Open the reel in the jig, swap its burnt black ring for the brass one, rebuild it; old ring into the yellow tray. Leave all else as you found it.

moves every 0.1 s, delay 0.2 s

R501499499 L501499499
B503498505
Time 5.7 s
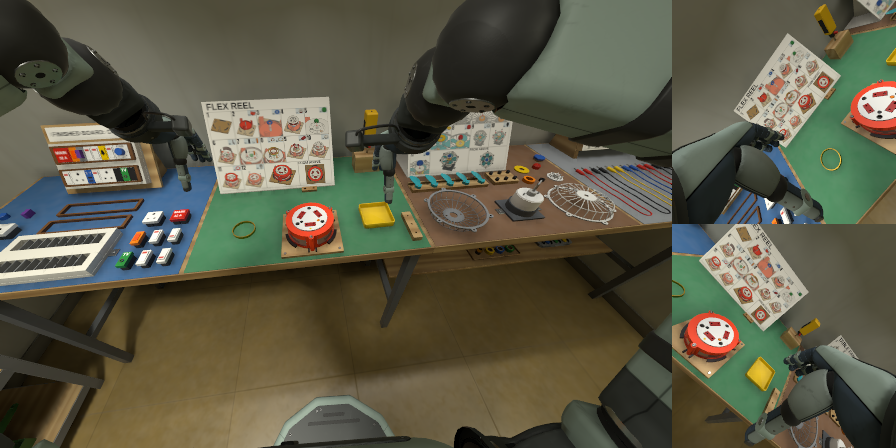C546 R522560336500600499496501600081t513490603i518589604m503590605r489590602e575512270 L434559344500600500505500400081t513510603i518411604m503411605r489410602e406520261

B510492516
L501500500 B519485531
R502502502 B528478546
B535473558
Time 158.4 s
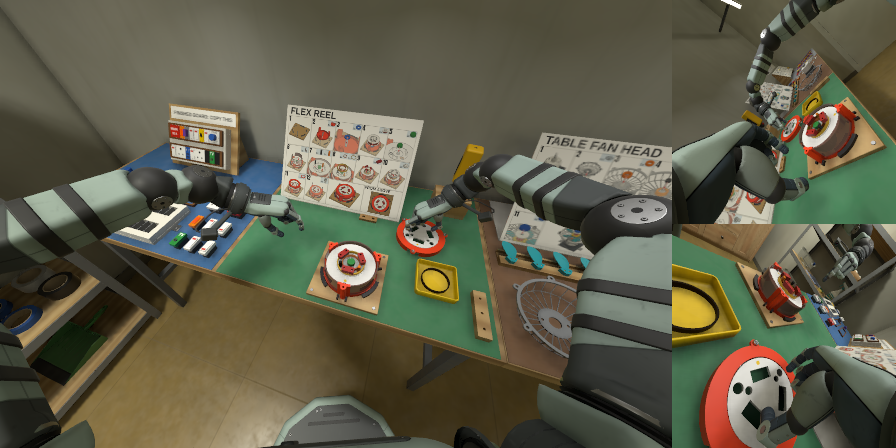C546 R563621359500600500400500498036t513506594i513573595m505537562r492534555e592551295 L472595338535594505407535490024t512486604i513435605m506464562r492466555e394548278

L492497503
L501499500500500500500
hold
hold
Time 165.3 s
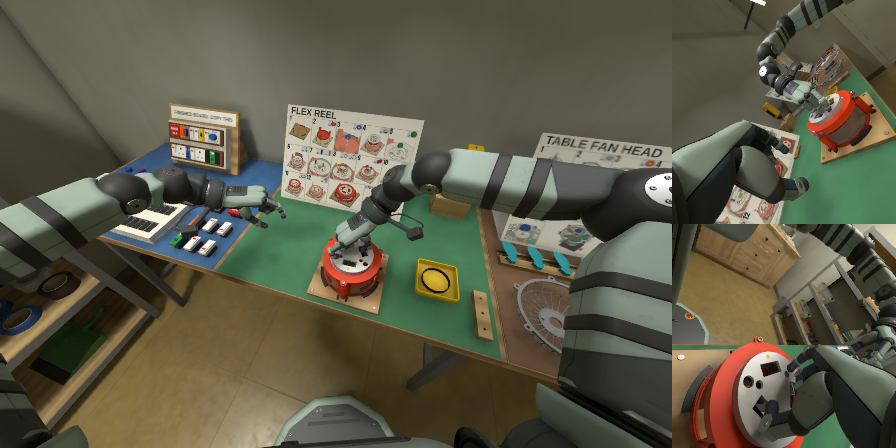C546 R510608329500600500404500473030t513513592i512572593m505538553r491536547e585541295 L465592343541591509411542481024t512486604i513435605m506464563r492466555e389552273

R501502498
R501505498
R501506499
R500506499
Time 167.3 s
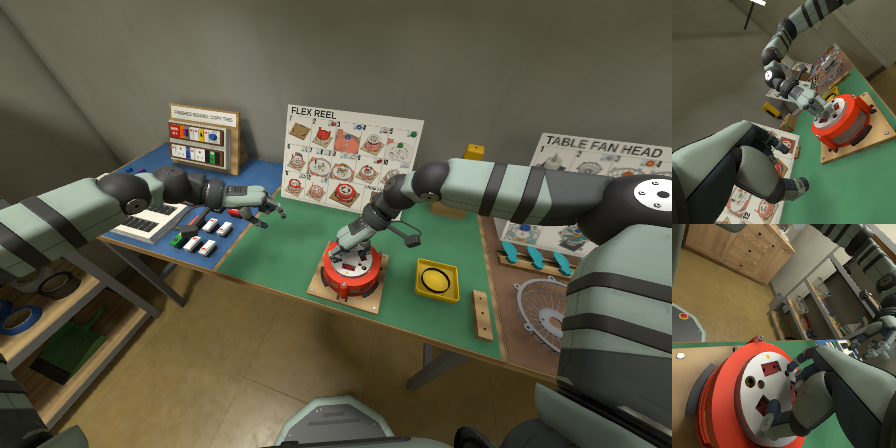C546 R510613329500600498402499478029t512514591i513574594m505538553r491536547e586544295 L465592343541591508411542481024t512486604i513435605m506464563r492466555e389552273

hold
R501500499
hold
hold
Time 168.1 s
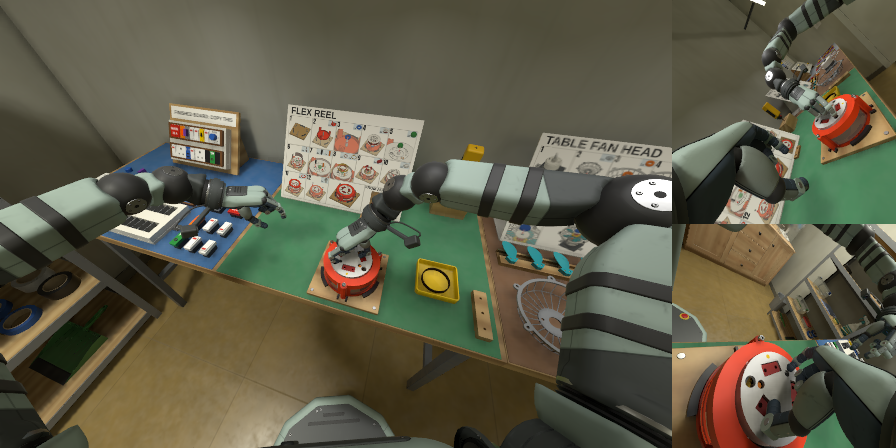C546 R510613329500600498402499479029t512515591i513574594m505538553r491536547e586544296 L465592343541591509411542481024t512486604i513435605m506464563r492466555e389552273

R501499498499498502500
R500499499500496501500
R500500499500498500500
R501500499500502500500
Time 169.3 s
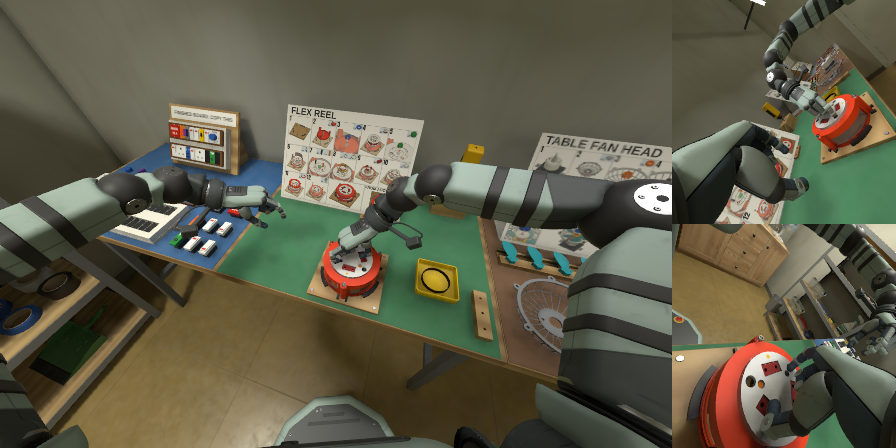C546 R510613329497600496402496481029t512515591i513574594m505538553r491536547e588545295 L465592343541591508411542481024t512486604i513435605m506464563r492466555e389552273

hold
Lt513496501i500491500m499500505r500500502
Lt535477494i502475496m498491526r500501513
Lt544458481i506458487m497455542r497479540
Lt531445467i507458480m498418524r494436540
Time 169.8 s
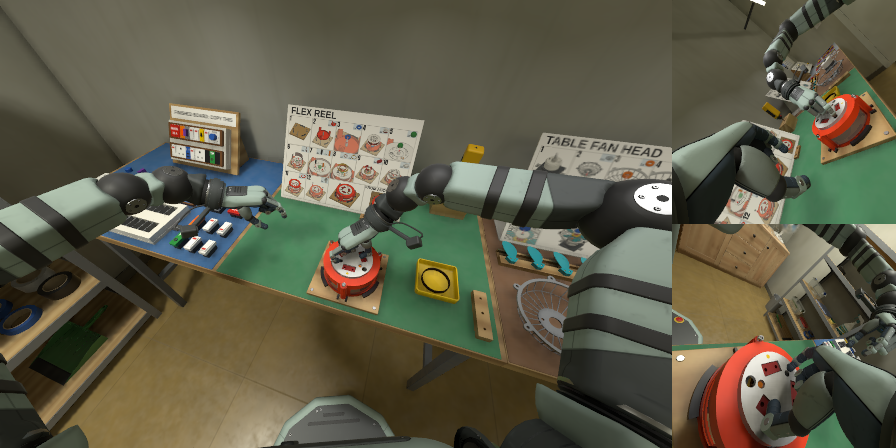C546 R510613329497600496402496481029t512515591i513574594m505538553r491536547e588545295 L465592343541591508411542481025t520484605i513430605m505464566r492467556e389552273

Rt501509496 Lt499444462i508470481m500418496r494418515
Lt487463474r496432486
Lt490486490i502497497m501489493r500475488
Lt497500501i498510509m500503502r500494495
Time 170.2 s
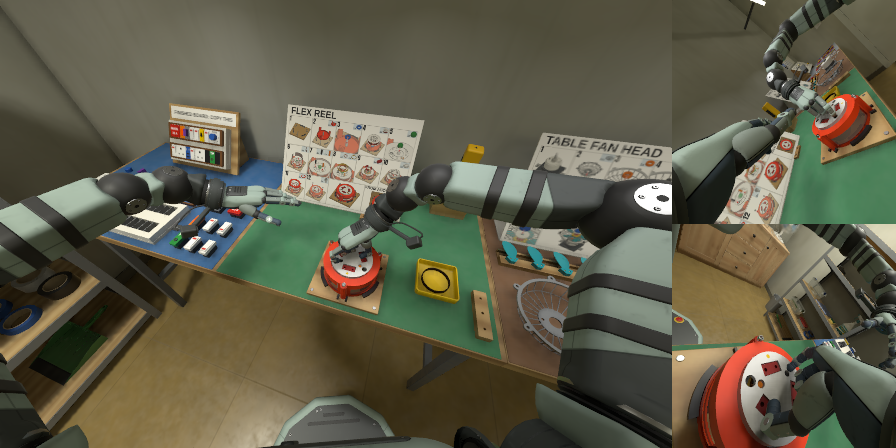C546 R510613329497600496402496481029t512515591i513574594m505538553r491536547e588545295 L465592343541591508411542481030t561430574i520385588m502390601r486411602e389552273

Lt498512509i492534522m499537516r501516509
Lt491523511i492559522m500574500r503557509
Lt480534507i496565511m502578470r505578481
Lt474536497i500543501m503549461r505561461
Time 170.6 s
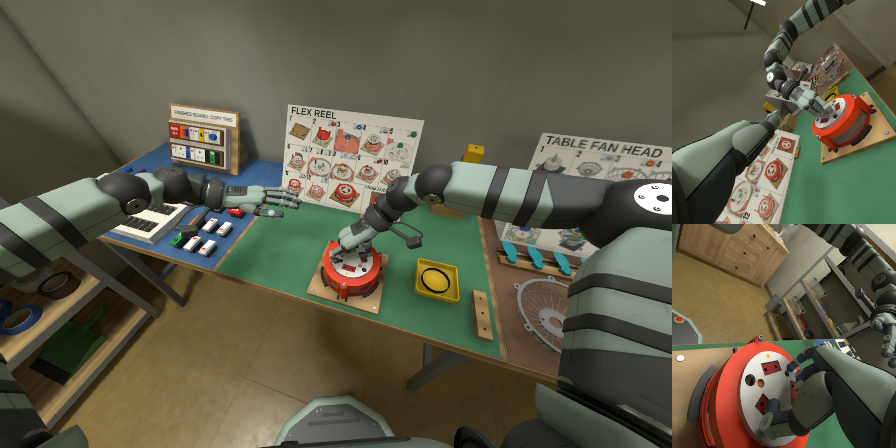C546 R510613329497600496402496481029t513515591i512574594m505538553r491536547e588545295 L465592343541591509411542481008t548421570i516401600m503398603r486394594e389552273

Lt480526495r503526461
Lt488516497i500505499
Lt494507497i500503499m500501495r500500493
Rt500507497i502486497 Li500504499m500500496
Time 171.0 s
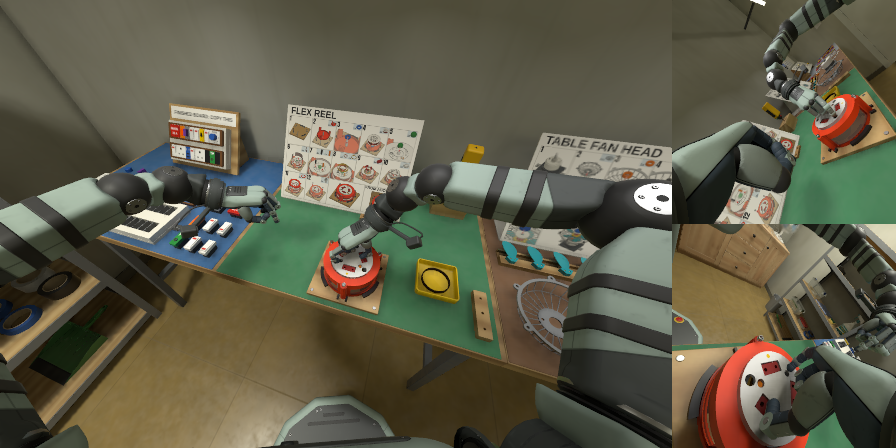C546 R510613329497600496402496481029t513515591i512574594m505538553r491536547e588545295 L465592343541591508411542481000t522458570i514455606m505463567r492466560e389552273

Rt500502499i501495500 Li500504499
Rt500499500i500500501 Li500503499
Rt499499500i499501501 Li500501500m500500499
Ri500502502
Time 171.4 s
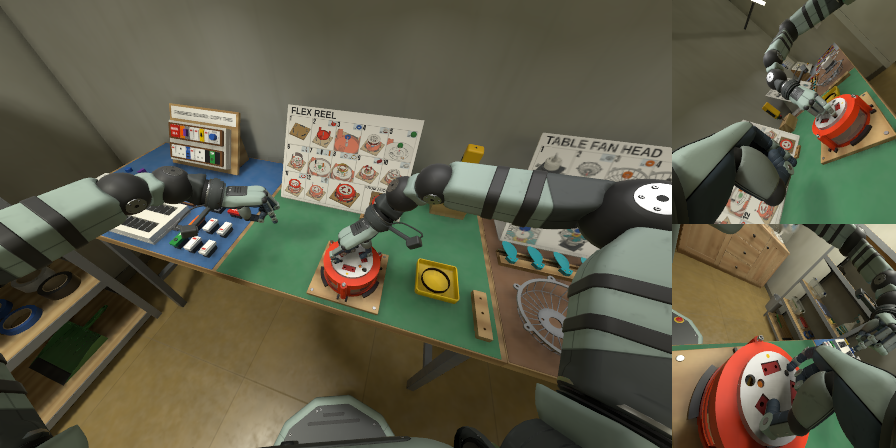C546 R510613329497600496402496481029t513514591i513574594m505538553r491536547e588545295 L465592343541591508411542481000t518463568i514459605m505464563r491466556e389552273

Rt500497501i500503503m500500501r500499501
Rt500494504i500501502m500499505r500499504
Rt500494504i500498500m500498506r500499504 Li500501500
Rt501495502m500499506r500499505
R501499499t500494503i500499500
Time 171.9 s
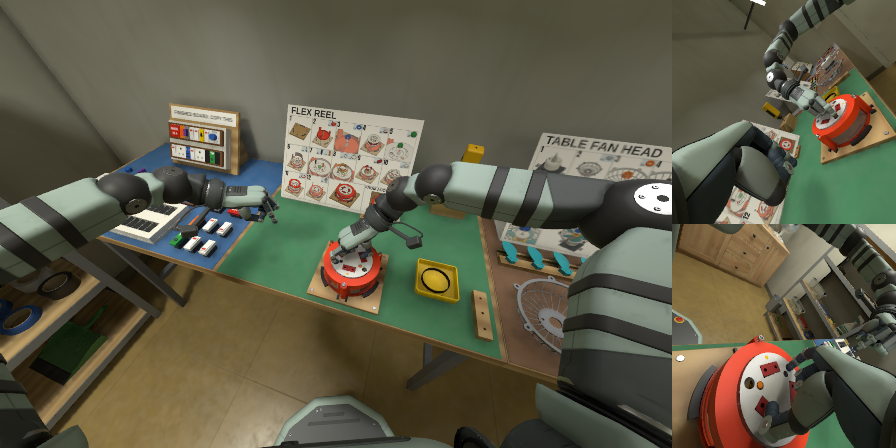C546 R510613329497600496402496481033t513511592i512577597m505537554r492535549e588545295 L465592343541591509411542481000t518463568i514459605m505464562r491466556e389552273

R501497499t500493503
R501491499t500493503
R502485499500501501500t500495502
R509478502499506502500t500499500m500500501
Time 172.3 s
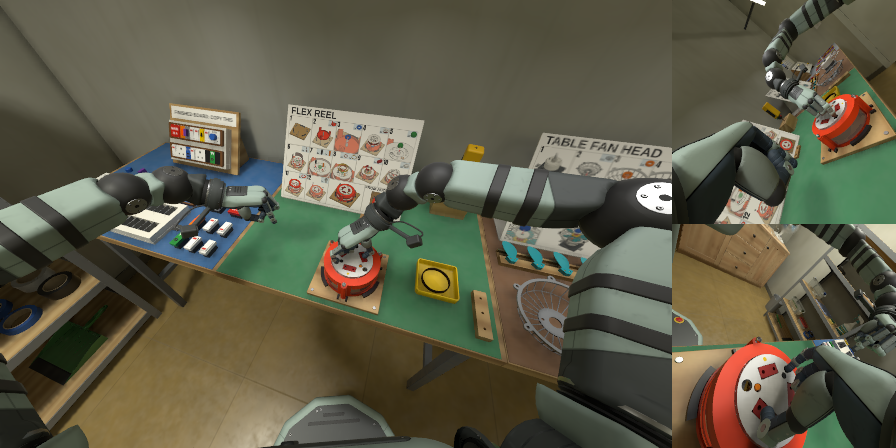C546 R510612329497600496402496481037t513506596i512575597m505536560r492534554e588545295 L465592343541591508411542481000t518463568i515461604m505464562r491466556e389552273

R516474504498512503500t500502499r500500501 L504499498500501500500
R524479507498518504500m500500502e526506485 L520502493500505499500
R528488509497522505500r500500501 L537505489500510498500
R530492510496523505500r500500501 L545507487500512498500
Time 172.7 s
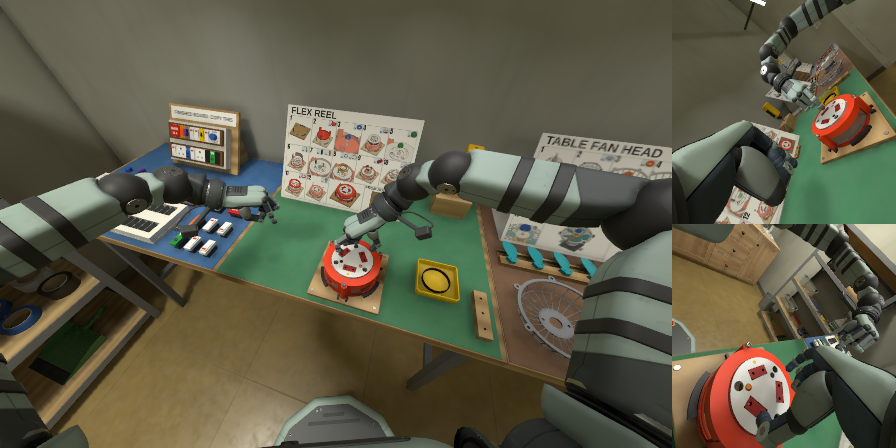C546 R514604330494600495401494490040t513502597i512575597m505536561r492534554e592543291 L465592343542591508411542482000t518463568i515461604m505464562r491466556e389552273

R530492510496523505500 L546508486500513497500
R529492509496524505500 L545507486501513497500
R529492509497524505500 L544507486500512497500
R529492508497523505500 L544507486500512497500e524510524
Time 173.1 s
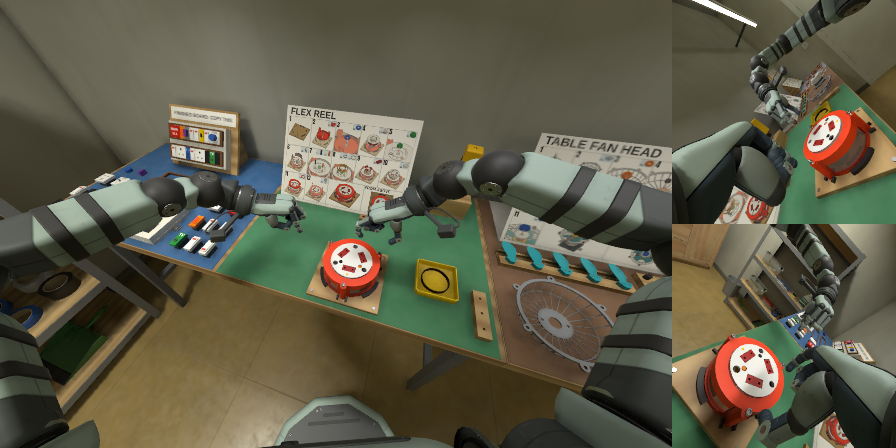C546 R525600334485599493404487524039t513504596i512575597m505536562r492534555e604548283 L482595337545589501411545497000t518463568i515461604m505464562r491466556e395552281

R529492509497523505500 L543508486500512497500
R528492509497523505500 L537512488500510498500
R527492509496523505500 L528516491501508498500
R528492509496524505500 L515517494
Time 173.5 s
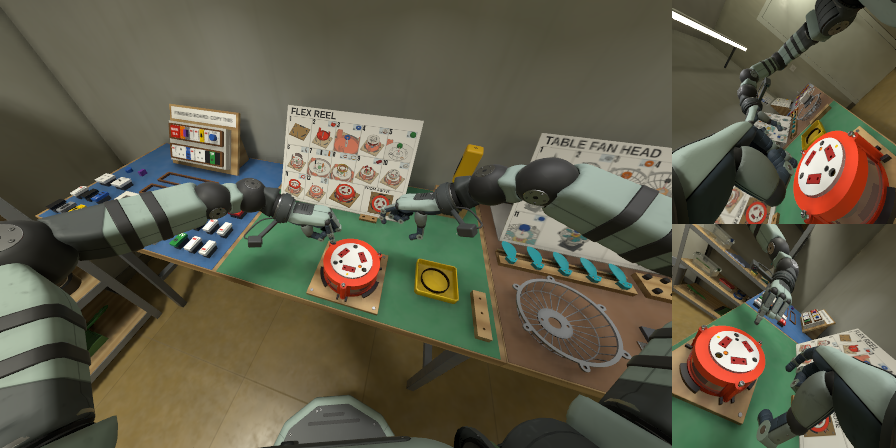C546 R538597338475597495420482557039t513504596i512575597m505536562r492534555e613552273 L501599331548587492414549513000t518463568i515461604m505464562r491466556e406556292

R527492509497523505500 L503514497
R526491508497523505500 L498508498500500500500
R527492508497523505500 L498503499
R528492508497523505500
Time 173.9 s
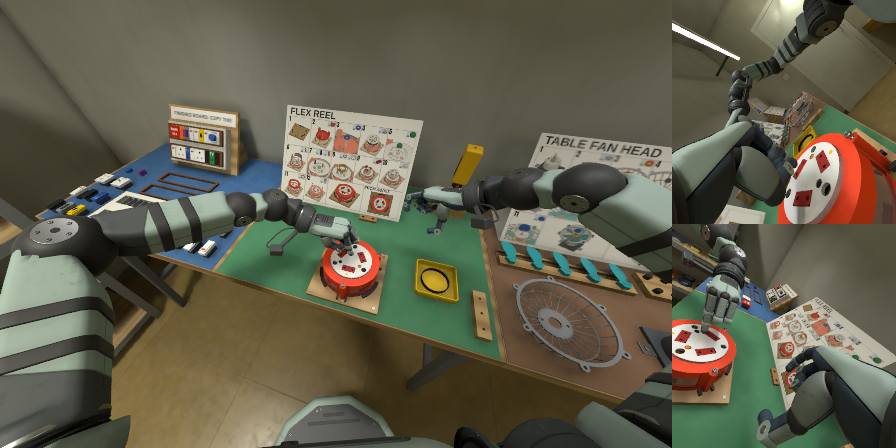C546 R550593343467594501446480582039t513504596i512575597m505536562r492534555e618556265 L509606328549587489416550520000t518463568i515461604m505464562r491466556e412559296

R528492508496524505500
R527492508496524505500 L499500499
R526492509497523505500
R526491509497523505500
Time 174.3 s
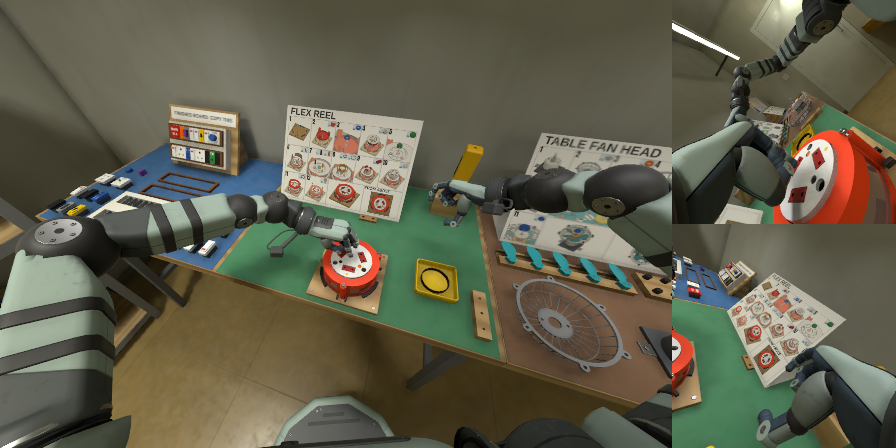C546 R562590347461592508480482596039t513504596i512575597m505536562r492534555e621559260 L509607328549587489416550520000t518463568i515461604m505464562r491466556e412559296

R527491508496523505500
R527492508496523504500
R526492508497523504500
R526491508497523505500e496495507
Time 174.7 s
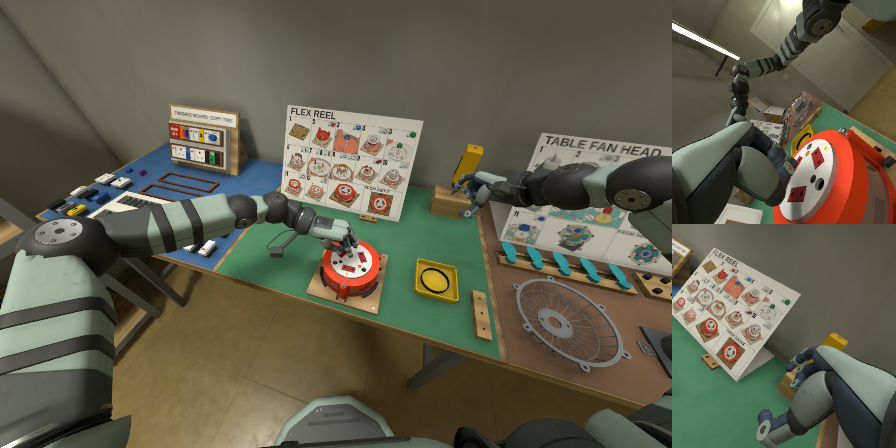C546 R574587351458589518515488598039t513504596i512575597m505536562r492534555e621558259 L509607328549587489416550520000t518463568i515461604m505464562r491466556e412559296

R526492508496523505500
R526492509496524505500
R524492508497522504500
R515495504498513502500
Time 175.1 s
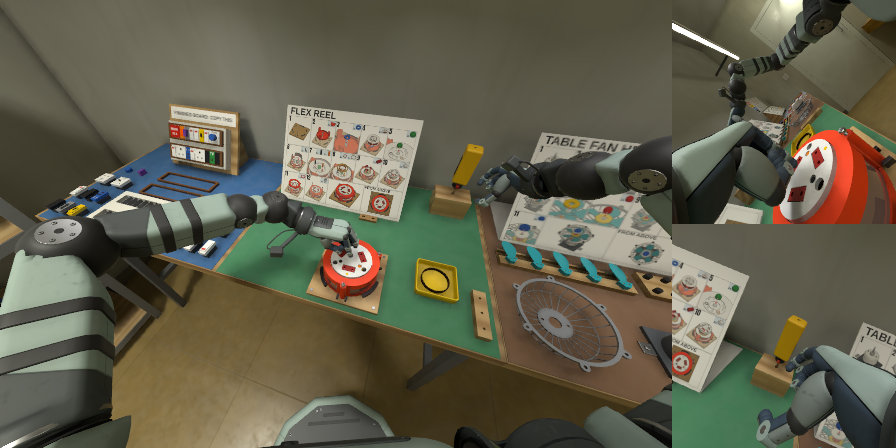C546 R586584355459587527549496587039t513504596i512575597m505536562r492534555e619555261 L509607328549587489416550520000t518463568i515461604m505464562r491466556e412559296

hold
R499498499500501500500
hold
hold
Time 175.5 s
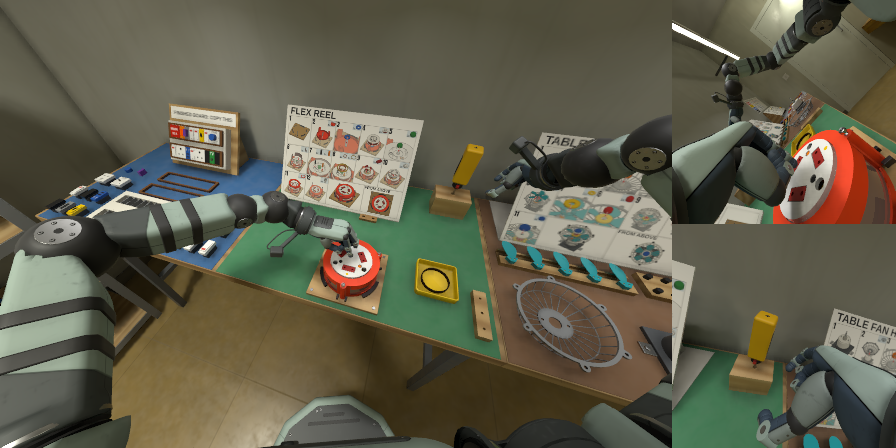C546 R594582358462587533566500575039t513504596i512575597m505536562r492534555e618552263 L509607328549587489416550520000t518463568i515461604m505464562r491466556e412559296

hold
hold
R498499498
hold
R498499499
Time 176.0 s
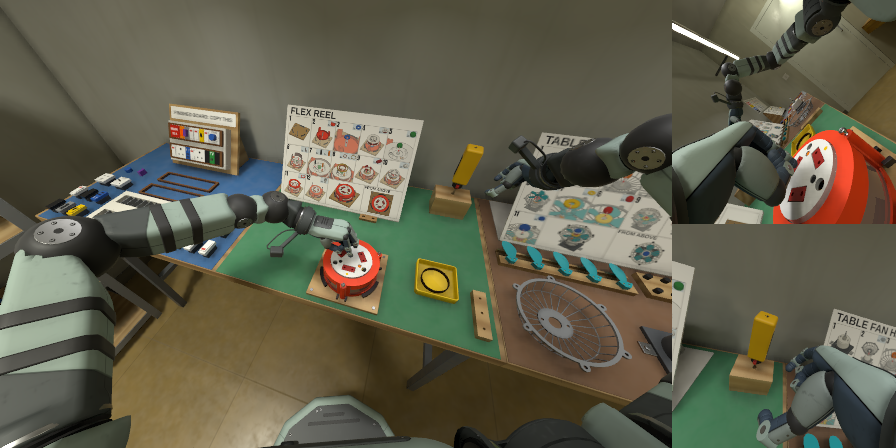C546 R594581358462587533566500575039t513504596i512575597m505536562r492534555e617552263 L509607328549587489416550520000t518463568i515461604m505464562r491466556e412559296

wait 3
R499499498i500500501m500500501
Rt500497504i501504505m500501510r500499504
Rt500492507i503509507m499509527r499501521
Rt501488507i504511506m498533539r498523542
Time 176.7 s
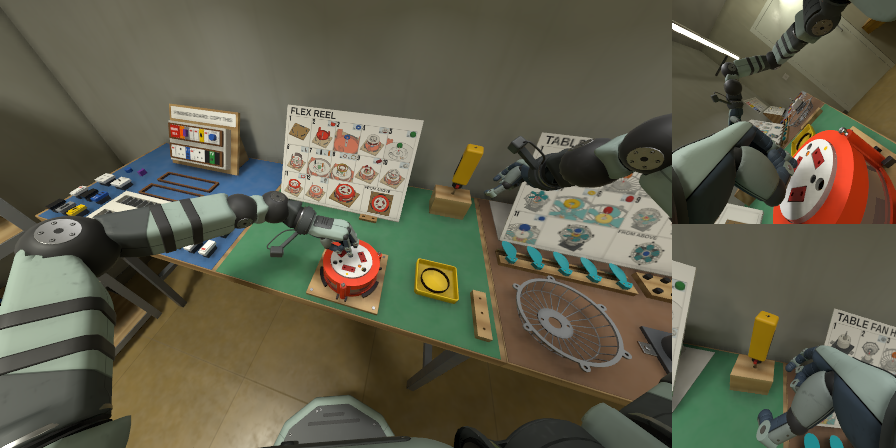C546 R593582358462587533566500575039t513504596i512575598m505536563r492534555e617552263 L509607328549587489416550520000t518463568i515461604m505464562r491466556e412559296

Rt502489503i504508502m499550531r498546542
Rt500494500i503504500m499538515r499554524
Rm500522502r500535505
Rt499499500m500510500r500517498
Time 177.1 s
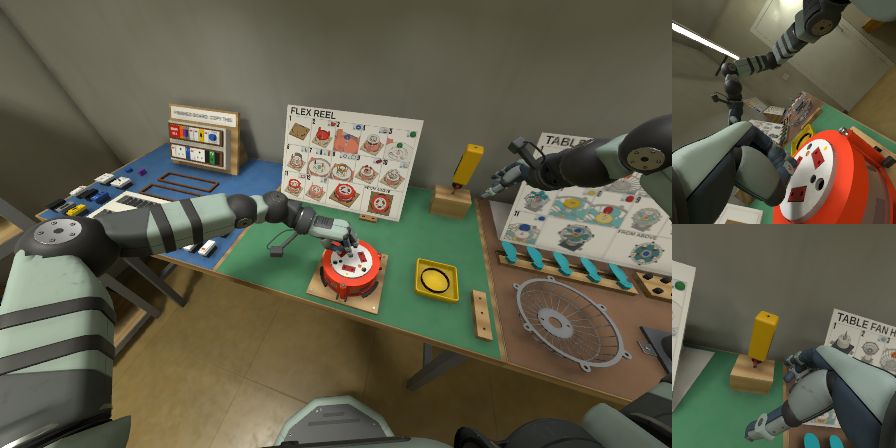C546 R593581358462587533566500575077t514491604i517588605m503574605r490564602e617552263 L509607328549587489416550520000t518463568i515461604m505464562r491466556e412559296

hold
hold
hold
R505507510502501502500t500502501i500498501m500498500r500497500 L499507499
R511515522504503504500t500506501i500496500m500494499r500494500 L500513499
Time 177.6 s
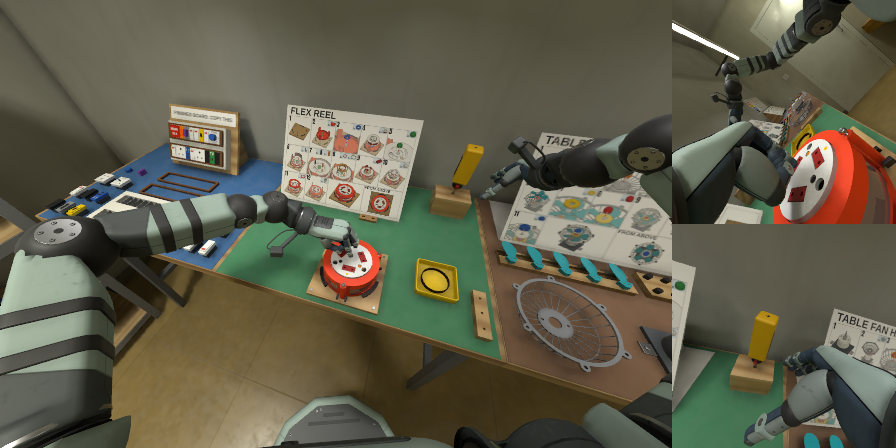C546 R593581358462587533566500575081t513489603i518586605m503589606r490590602e617552263 L509607328549587489416550520000t518463568i515461604m505464562r491466556e412559296

R515520528505504505500t500509501m500491500r500491500 L501514500
R515519529505503505500t500505501i500497500m500496500r500495500 L500510499
R514517528505503505500i500497500m500495500r500495500 L499511499
R513516527505503504500i500497500 L499514499i500499500
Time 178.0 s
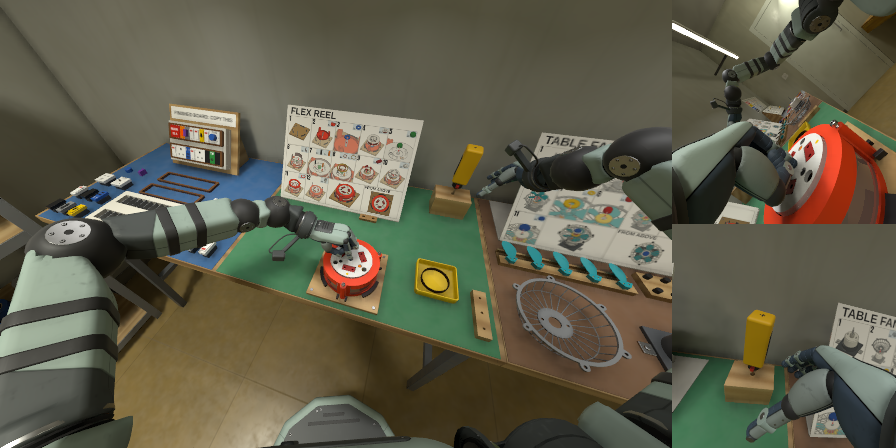C546 R597587366460583538569500573076t513494604i518582606m503584605r490584602e617554265 L509610329549586489416550520000t518463568i515461604m505464562r491466556e413561297

R510513521504503503500 L500515499
R507509514503502503500t500501499 Li500499500
R504504508t500503499 L501511499
R502502504t500501500i500499500m500499500 L501509499
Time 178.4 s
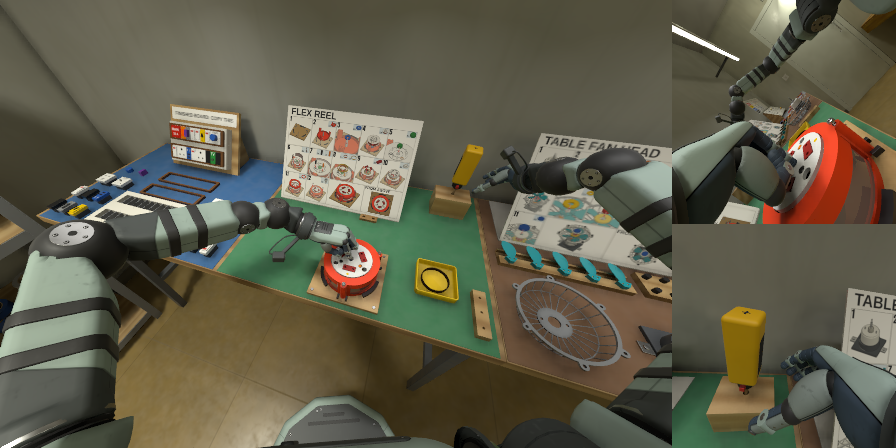C546 R604594378457578545572500570070t513497605i518579606m503579605r490579602e616557271 L509611329550586489417551520000t518463568i514459605m505464562r491466556e413562298

Rt500508501i500495500m500497500
Rt500501500i500500499m500501500
Ri500501500m500501500 Li499498501
Ri500503500
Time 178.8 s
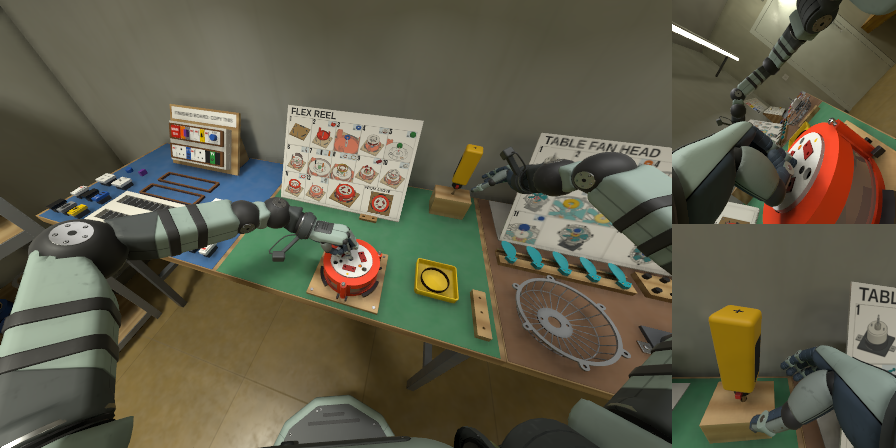C546 R605595380456577546572500569067t513499605i517578605m503578605r490579602e616557272 L509611329550586489416551520000t518463568i515460605m505464562r491466556e413562298

hold
Li500499500
R501500500
R501500501
hold
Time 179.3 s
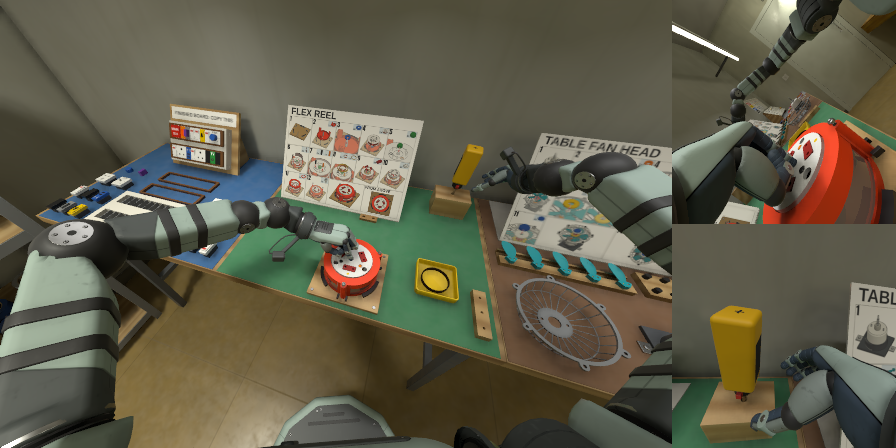C546 R605595380456577546572500569066t513500605i518579605m503579605r490579602e616557272 L509611329550586489416551520000t518463568i514459605m505464562r491466556e413562298

Li499498501
hold
hold
R496506507501495501500 Li500499500
R491511514501489501500
